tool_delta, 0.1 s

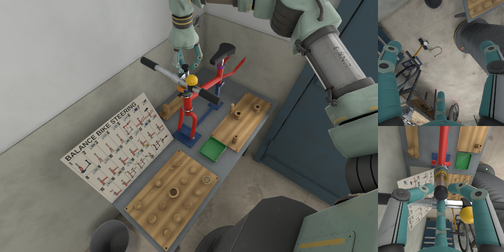R -28 446 565, 0 100 0, 45 0 -89, 31, tips 0 -23 147, 20 11 147, -20 12 147. L -305 303 -157, 0 100 0, 57 0 82, 142, tips 0 82 147, 71 -41 147, -71 -41 147. Base. Camera 897, -3 82 57, 100 3 0

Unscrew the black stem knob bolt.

R500500500500500568499i500500500m500500500 L500500500 B500500500
